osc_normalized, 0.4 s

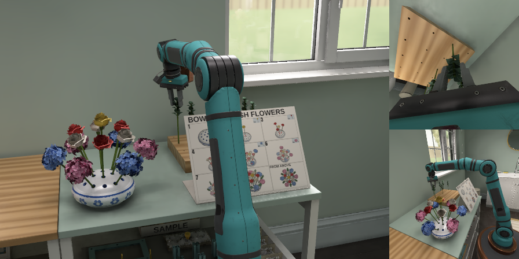R 822 199 993, 17 -10 -98, 49 87 0, 29. Base. Camera -901 122 1423, 95 0 -30, 0 -100 -1

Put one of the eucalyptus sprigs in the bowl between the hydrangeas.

[-0.329, 0.158, 0.330, -0.072, -0.006, 0.065, 0.54, 0.000, 0.000, 0.000]
